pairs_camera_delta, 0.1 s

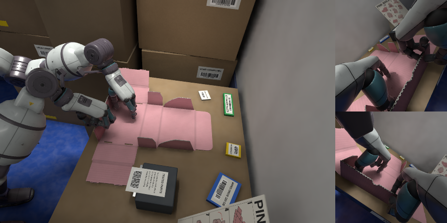R -252 57 783, -1 68 74, 100 7 -5, 0, tips 24 44 131, 28 70 131, 9 55 87. L -182 -6 877, -6 68 73, -82 -45 35, 46, tips 22 -14 153, 21 -106 154, 8 -54 90. Base. Camera 1415, 5 -67 -74

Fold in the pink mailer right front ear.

R: position x=+8 y=-1 z=-3 rotation rx=+0.0 ry=-0.2 rz=+0.1 grip=+14 thumb thumb_x=+0 thumb_y=-14 thumb_z=+1 index index_x=-3 index_y=+16 index_z=+4 middle middle_x=+0 middle_y=-1 middle_z=+5 | L: position x=-2 y=+7 z=+9 rotation rx=+0.5 ry=-0.6 rz=+0.6 grip=+6 thumb thumb_x=-1 thumb_y=+6 thumb_z=+0 index index_x=+0 index_y=+0 index_z=+0 middle middle_x=+0 middle_y=+0 middle_z=+0 | base forward=+0 left=+0 turn_left=+0.0
